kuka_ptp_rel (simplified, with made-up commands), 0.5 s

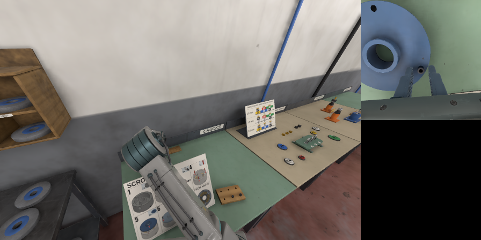R joints -52 49 -40 94 39 51 160, 559 236 98, 0 0 -100, 29 -96 0, 26. Torso joints 600. Base. Camera 13 144 774, 85 -6 -53, -7 -100 0

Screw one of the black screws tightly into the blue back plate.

PTP_REL {A1 6.93, A2 -3.68, A3 10.90, A4 0.01, A5 -10.75, A6 -3.42, A7 -40.74}
